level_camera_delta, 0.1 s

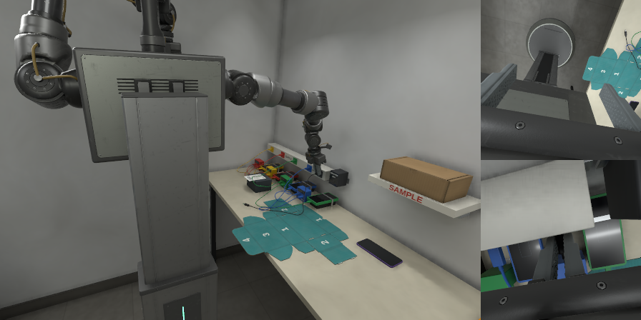R 447 493 1272, 30 95 13, 42 0 -91, 10. L -272 13 947, 0 100 0, 91 0 41, 110. Base. Camera 653, 1 32 95, 100 -3 0

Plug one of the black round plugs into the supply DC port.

R510502505501500498496 L502500501500500500500
